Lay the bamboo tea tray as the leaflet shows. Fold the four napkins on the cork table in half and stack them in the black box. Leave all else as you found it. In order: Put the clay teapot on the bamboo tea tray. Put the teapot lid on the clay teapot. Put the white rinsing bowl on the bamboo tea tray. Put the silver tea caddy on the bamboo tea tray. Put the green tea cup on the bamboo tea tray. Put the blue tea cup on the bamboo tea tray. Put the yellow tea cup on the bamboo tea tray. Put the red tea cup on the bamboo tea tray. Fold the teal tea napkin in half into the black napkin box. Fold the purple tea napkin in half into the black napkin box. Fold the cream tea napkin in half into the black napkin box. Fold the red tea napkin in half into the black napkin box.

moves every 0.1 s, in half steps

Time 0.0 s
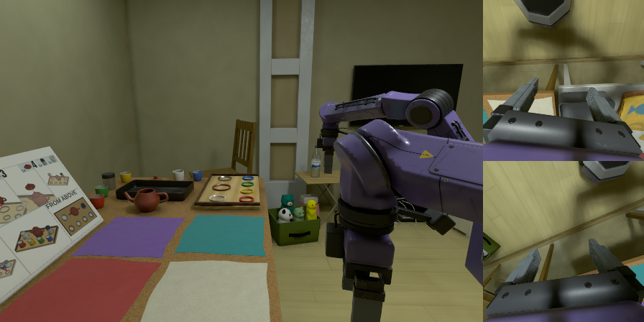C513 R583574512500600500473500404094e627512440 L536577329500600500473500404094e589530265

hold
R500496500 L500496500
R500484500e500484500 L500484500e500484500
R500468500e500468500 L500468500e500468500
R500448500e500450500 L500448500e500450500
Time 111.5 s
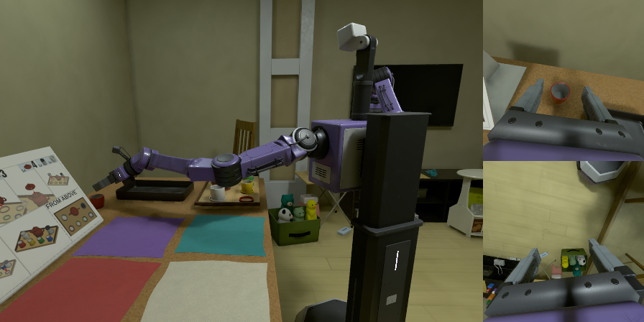C513 R688545650500600500406500465094e656483572 L361584501412547507508500600074e485560461

hold
L500500500
L500502500
L496508500
L488516501
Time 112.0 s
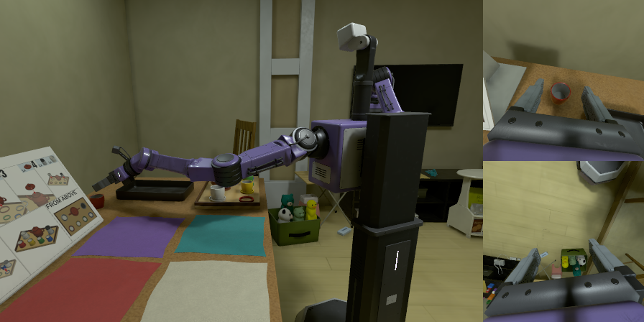C513 R688545650500600500406500465094e656483572 L361584501412547507508500600074e485559461

L481528502
L473540504
L469548504
L466550501
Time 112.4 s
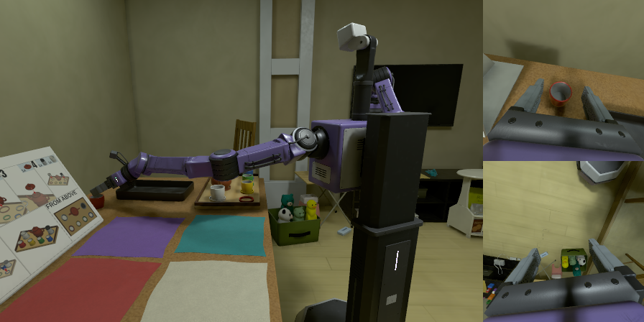C513 R688545650500600500406500465094e656483572 L358590501412547507508500600074e483555465

L469540495
L469528491497500501497
L473518491
L476514499
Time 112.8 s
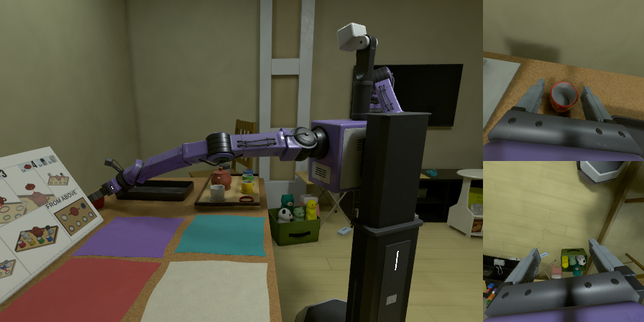C513 R688545650500600500406500465094e656483572 L353596500412547507508500600071e478543477

L485512508
hold
hold
hold
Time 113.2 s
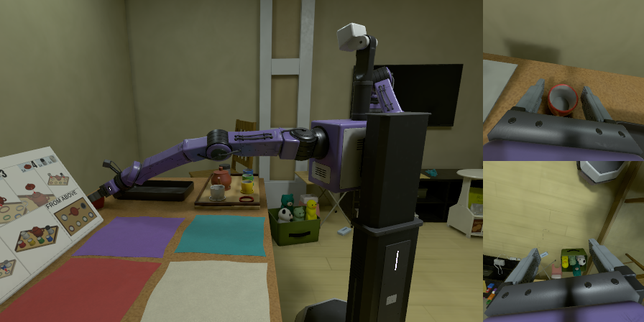C513 R687545650500600500406500465094e656483572 L351597501412547507508501600071e477543485

hold
hold
L500500500500500500495
hold
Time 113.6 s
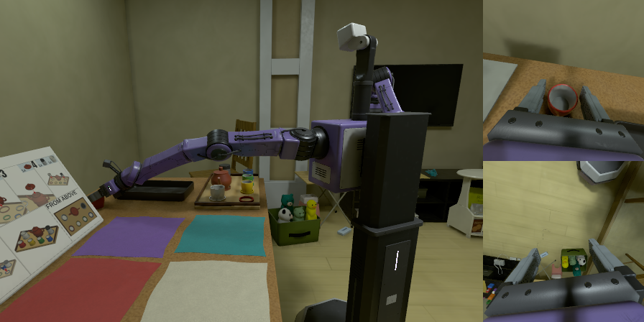C513 R688545650500600500406500465094e656483572 L351597501412547507508501600066e477543485

L501500498500500500495
hold
L501500498500500500495
hold
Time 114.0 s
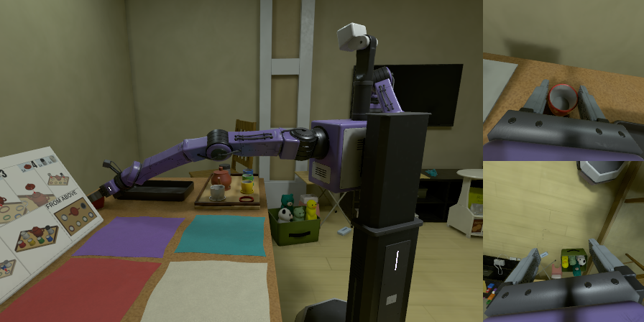C513 R688545650500600500406500465094e656483572 L351597501412547507508501600056e477543485

L500500500500500500495
hold
L500500500500500500495
hold
L500500500500500500495
hold
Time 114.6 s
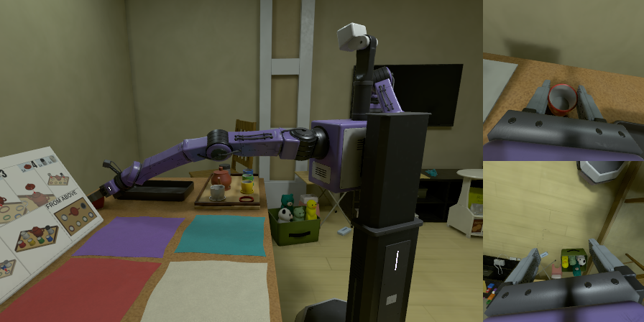C513 R688545650500600500406500465094e656483572 L351597501412547507508501600051e477544485

hold
L503486499
Re501500498 L507474499e504474475
L512460499e508464463
L517452502e508460457
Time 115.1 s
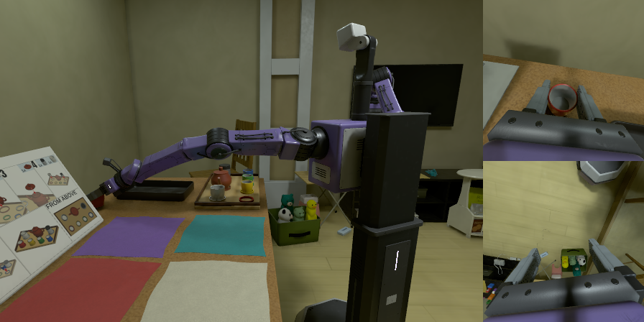C513 R687545650500600500406500465094e656483572 L351594501412547507508501600051e478541482

L519446503e511454461
L523440503e515434472
L529432501502500501500e516412486
L539426498e524390497
